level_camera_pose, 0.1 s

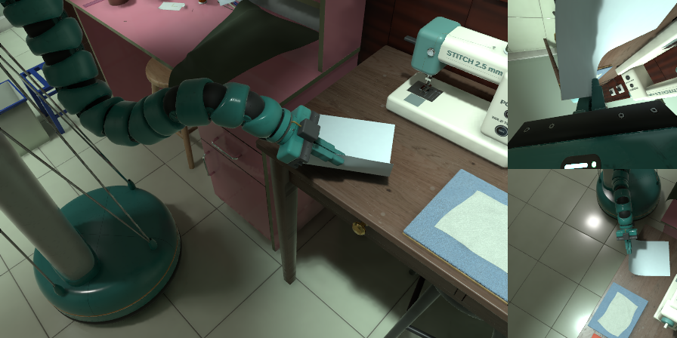R 114 631 571, 80 59 -11, 29 -22 93, 2. Camera 1488, -7 75 66, 100 9 0
R528658393580559489529478593002

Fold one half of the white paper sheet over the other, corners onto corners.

R530656396577560479530495595000
